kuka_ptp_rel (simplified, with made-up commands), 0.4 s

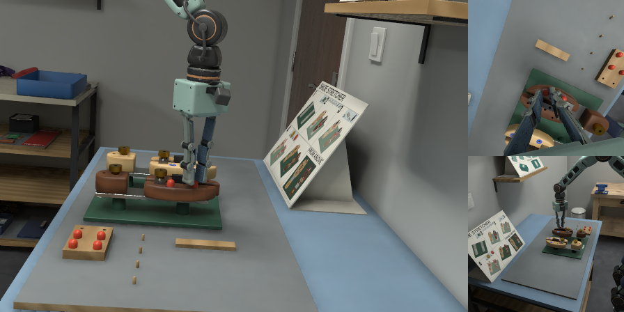R joints -14 45 -19 92 19 46 36, 574 6 920, 0 0 -100, -76 -65 0, 20. Torso joints 413. Base. Camera 546 -1031 1229, 9 96 -25, 99 -7 10

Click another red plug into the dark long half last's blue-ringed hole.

PTP_REL {A1 3.97, A2 -7.29, A3 -0.34, A4 12.48, A5 -0.60, A6 -5.37, A7 -6.54}
GRIP(24.9)
